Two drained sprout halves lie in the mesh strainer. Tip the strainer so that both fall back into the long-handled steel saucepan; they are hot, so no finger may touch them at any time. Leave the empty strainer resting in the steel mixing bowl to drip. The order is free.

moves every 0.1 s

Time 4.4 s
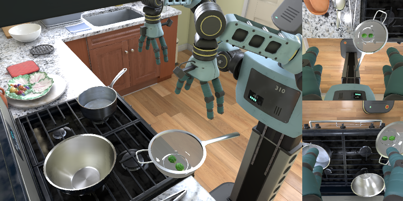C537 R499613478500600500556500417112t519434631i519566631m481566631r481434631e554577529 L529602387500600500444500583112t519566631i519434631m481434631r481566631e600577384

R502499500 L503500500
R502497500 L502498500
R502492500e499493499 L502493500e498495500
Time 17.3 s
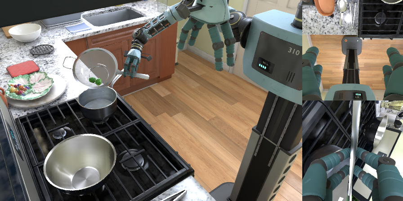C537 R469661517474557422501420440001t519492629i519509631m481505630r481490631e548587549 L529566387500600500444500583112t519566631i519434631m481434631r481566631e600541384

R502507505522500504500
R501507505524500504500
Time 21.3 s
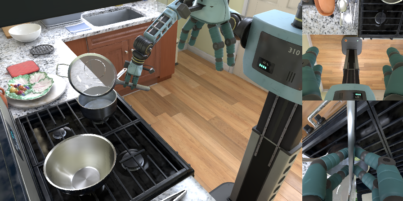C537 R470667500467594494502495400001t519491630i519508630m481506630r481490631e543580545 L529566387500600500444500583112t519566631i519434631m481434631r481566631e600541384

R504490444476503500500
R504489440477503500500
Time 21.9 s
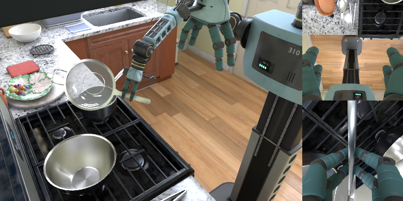C537 R471663470467586462497458409001t519491630i519508630m481506630r481490631e539589543 L529566387500600500444500583112t519566631i519434631m481434631r481566631e600541384

R504488435479503501500t499523488i501461469
R504487435479503501500
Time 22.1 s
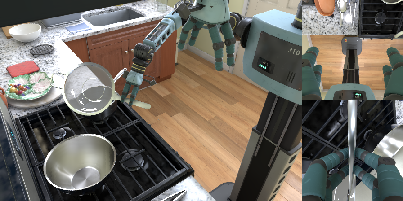C537 R471661460466581452495448415001t519491630i519508630m481506630r481490631e538593542 L529566387500600500444500583112t519566631i519434631m481434631r481566631e600541384

R503486435479503502500
R503486435479503502500
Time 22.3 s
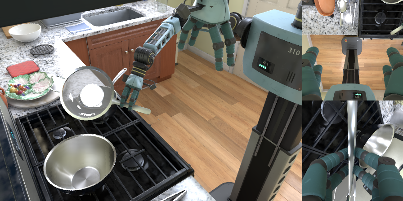C537 R471659449465575444494438421001t518491630i519508630m481506630r481490631e536599539 L529566387500600500444500583112t519566631i519434631m481434631r481566631e601541384

R503486435478503502500e488536477
R503486435478503502500
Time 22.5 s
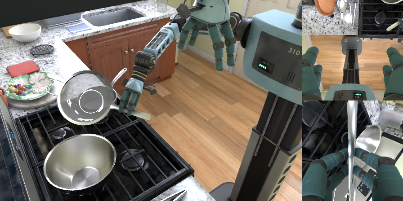C537 R471657438464568436492430429001t518491630i519508630m481506630r481490631e534605536 L529566387500600500444500583112t519566631i519434631m481434631r481566631e601541384

R503486434478502503500e494549468
R504489435479503503500e501561462
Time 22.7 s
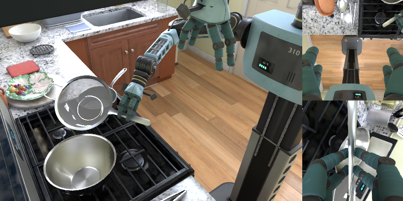C537 R471655428463559429492421439001t518491630i519508630m481506630r481490631e532611531 L529566387500600500444500583112t519566631i519434631m481434631r481566631e600541384

R503492436479503503500e508568455
R503496437478504503500e516569448
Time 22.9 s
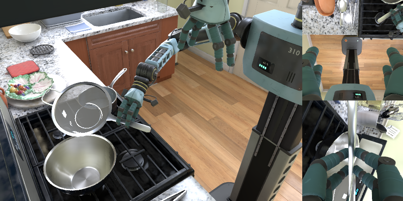C537 R472653417461550423492415449001t518491630i519508630m481506630r481490631e533622525 L529566387500600500444500583112t519566631i519434631m481434631r481566631e600541384

R502499438478504503500e523567441
R502503440477504503500e527559437
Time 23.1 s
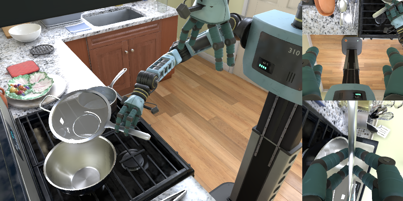C537 R471652406459540418492409460001t518491630i519508630m481506630r481490631e536633516 L529566387500600500444500583112t519566631i519434631m481434631r481566631e600541384

R502507443477504503500t500523487r500543461e527548438
R503509447477504504500e517530447
